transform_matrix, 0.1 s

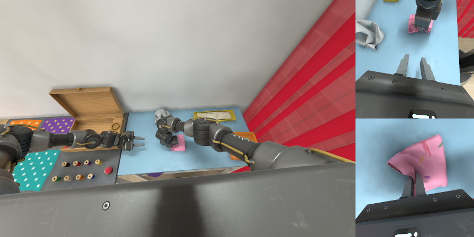R 432 1 16, 8 -23 -97, -8 -97 22, 7. L 431 198 106, 14 -71 -68, -98 1 -21, 30. Base. Head -5 57. Camera 119 -5 839, 54 -5 -84, -9 -100 0
right matrix: 0.993 -0.082 0.083 0.432 -0.061 -0.972 -0.227 0.001 0.100 0.220 -0.970 0.016; gripper: 0.007
left matrix: -0.152 -0.978 0.141 0.431 -0.699 0.006 -0.715 0.198 0.699 -0.207 -0.685 0.106; gripper: 0.030
base: 0.000 0.000 0.000
head: -0.086 0.995

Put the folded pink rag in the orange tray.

right matrix: 0.993 -0.082 0.083 0.432 -0.062 -0.972 -0.226 0.000 0.100 0.220 -0.971 0.015; gripper: 0.004
left matrix: -0.152 -0.978 0.140 0.431 -0.700 0.006 -0.715 0.198 0.698 -0.207 -0.685 0.105
head: -0.083 0.996
